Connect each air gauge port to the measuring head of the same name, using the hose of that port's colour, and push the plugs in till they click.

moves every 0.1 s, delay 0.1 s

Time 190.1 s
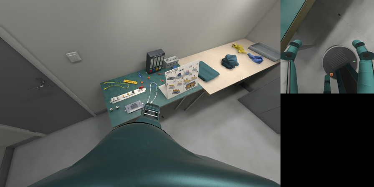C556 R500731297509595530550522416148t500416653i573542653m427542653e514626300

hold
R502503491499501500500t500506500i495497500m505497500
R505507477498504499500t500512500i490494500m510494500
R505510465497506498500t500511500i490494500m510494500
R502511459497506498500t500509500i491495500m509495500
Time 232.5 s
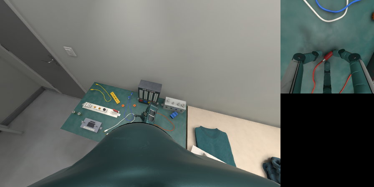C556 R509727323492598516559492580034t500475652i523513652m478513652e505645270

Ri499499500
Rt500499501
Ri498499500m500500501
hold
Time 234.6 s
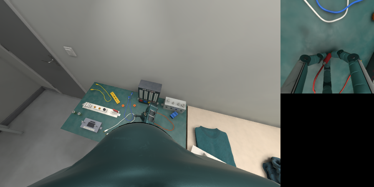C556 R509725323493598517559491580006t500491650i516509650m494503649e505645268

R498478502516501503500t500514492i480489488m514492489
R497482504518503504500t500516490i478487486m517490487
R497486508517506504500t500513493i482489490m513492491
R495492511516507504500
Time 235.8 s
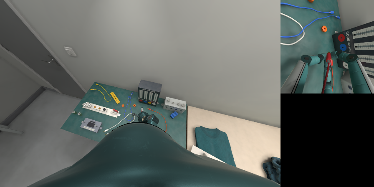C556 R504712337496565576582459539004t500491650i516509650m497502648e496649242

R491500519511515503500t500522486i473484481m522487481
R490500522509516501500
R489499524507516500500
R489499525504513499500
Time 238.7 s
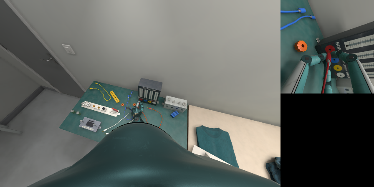C556 R499712359530524592579440490004t500491651i516509651m497502648e497649252

R504501508505499495500
R504500508
R502500507
R501500506
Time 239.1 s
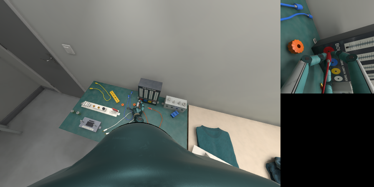C556 R501712363530513595574434486004t500491651i516509651m497502648e497648257

R501500504
hold
Rt500518489i477487486m518490486
Rt500521487i475485483m521488483
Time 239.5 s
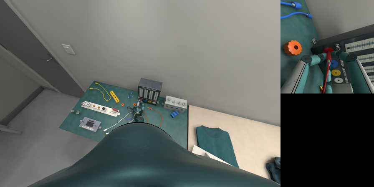C556 R502713364530513595574434486004t500491651i516509650m497502648e497648260

Rt500523485i472484480m523487480
Rt500527481i468481475m527484475
R500500504t500527480i467481473m528484473
R501500506t500528480
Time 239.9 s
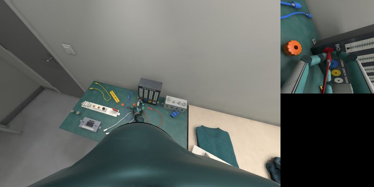C556 R502713365530513595574434486003t500492651i516509650m497502648e497648260

R501500508
R502500511
R502500512
R502500513i468481475
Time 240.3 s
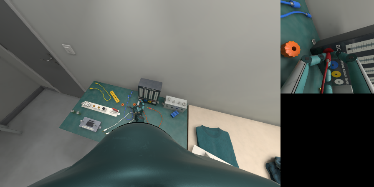C556 R502713367529513595574434486002t500492651i515508649m498501648e498647263

R503499515
R503499517
hold
hold
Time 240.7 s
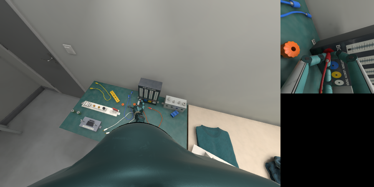C556 R503713369529513595574434486002t500492651i515508649m498501647e498647267

R502499513t500523485i473485482m523487480
R501499509t500509495i489493494m510494493
R500499507t500499500i500500501m500500501
R500499504t500499500i501500500m499500500
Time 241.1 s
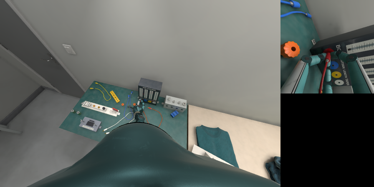C556 R503713368529513595574434486003t500491651i515509649m497501648e498647265

R499499504t500499500m499501500
R499500503499500500500t500499499i502501500m498501499
R497500502497500501500t500494500i504502501m495503500
R497499500494501502500t500491501i508504503m490506503
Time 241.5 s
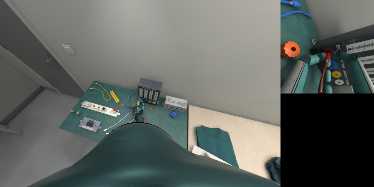C556 R502713366529513595574434486007t500489651i516509649m495503648e497647262

R497499498493501502500t500491501i510506504m490506503
R499499497493502502500t500496501i511506504m492505503
R498498496491503503500i511506504m495503502
R497498495488504503500i510506503
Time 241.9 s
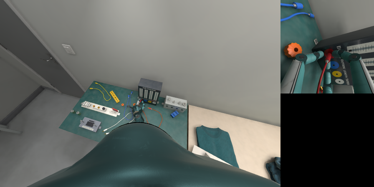C556 R501713365530523593576435491025t500479652i522513651m485509651e497648258

R497498494486504503500i507504503
R497498492484505504500i505503502
R497498492484505504500i502501501
R497498494484505504500i496498499
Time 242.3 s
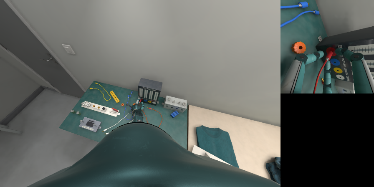C556 R500712362534542584579438499034t500479652i531518654m483510652e497649254

R497498496487504503500i493496498
Ri492495498
R500500499i493496499
Ri494497500
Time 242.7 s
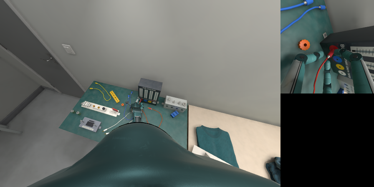C556 R499712360536557574581442505030t500479652i525515653m483510652e496648256

Ri495497500
Rt500505500m504498500
R500501499i495497500
R500501498t500505500i499500500
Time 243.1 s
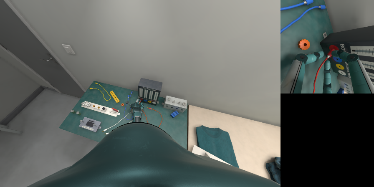C556 R499712360536557574581442505024t500481652i520511653m483510652e496648256

Rt500505500m504498500
Rt500505500m504498500
Rt500505500m504498500
Rt500505500m504498500
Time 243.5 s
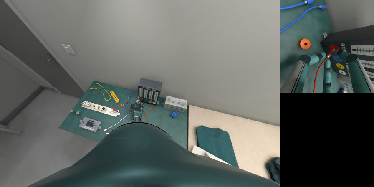C556 R499712359536557574581442505016t500488653i520511653m488507652e496649255

Rt500505500m504498500
R501500501t500500499m504498500
R502499504t500499499m504498500
R503499507m505497500
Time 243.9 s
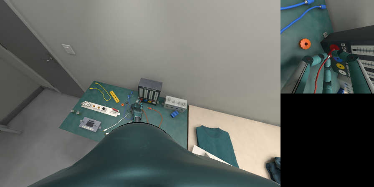C556 R499712359536557574581442505010t500491653i520511653m492505653e497648255

R502500508t500501500i498499499m501499499
R502499509t500508497i490494496m509495494
R503499510t500515492i481489490m518490487
R503499511t500520488i476486486m523486482
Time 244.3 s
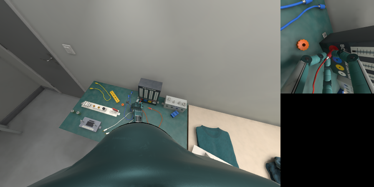C556 R500712362536557574581442505011t500489653i519511652m493504653e497648258

R504501511
R504502511m521488484
R503502511499501501500t500518490m521488484
hold
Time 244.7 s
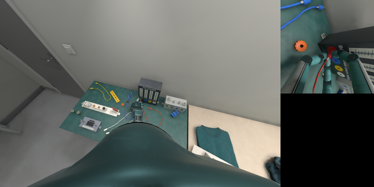C556 R500712364536556575581442505008t500491652i518511651m494503652e497648260

hold
R503503509
R503504507
hold
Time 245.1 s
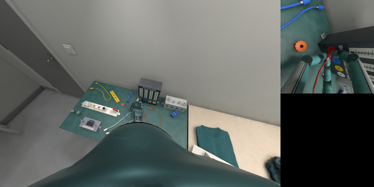C556 R500712363536556575581442505008t500491652i519511651m494503652e497648260

hold
R504504509
R504504511
R505504513
R505504515
